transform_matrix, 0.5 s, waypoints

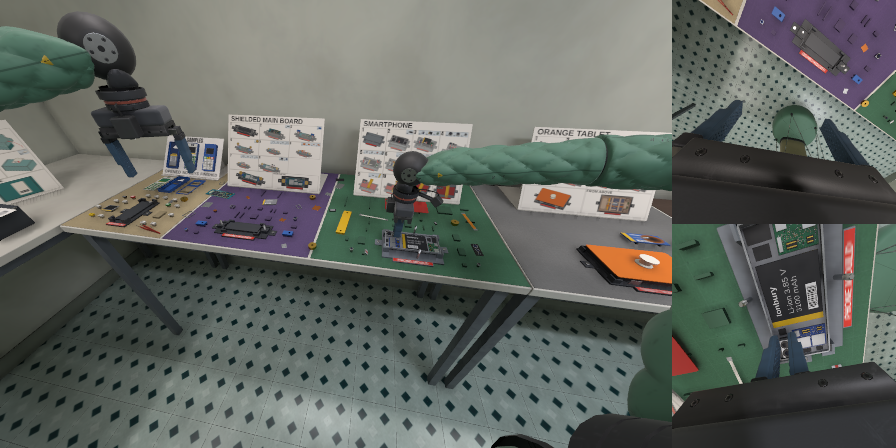R 644 -298 36, 0 0 -100, -94 35 0, 12. L 670 284 278, 0 0 -100, 0 -100 0, 110. Base. Camera 146 -15 487, 78 -14 -62, -17 -98 0
right matrix: -0.346 -0.938 -0.001 0.644 -0.938 0.346 0.001 -0.298 -0.001 0.001 -1.000 0.036; gripper: 0.012
left matrix: 1.000 0.001 -0.003 0.670 0.001 -1.000 0.001 0.284 -0.003 -0.001 -1.000 0.278; gripper: 0.110
base: 0.000 0.000 0.000

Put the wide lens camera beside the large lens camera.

right matrix: -0.345 -0.938 -0.001 0.644 -0.938 0.345 0.001 -0.297 -0.001 0.001 -1.000 0.036; gripper: 0.022
left matrix: 1.000 0.001 -0.002 0.670 0.001 -1.000 0.002 0.284 -0.002 -0.002 -1.000 0.279
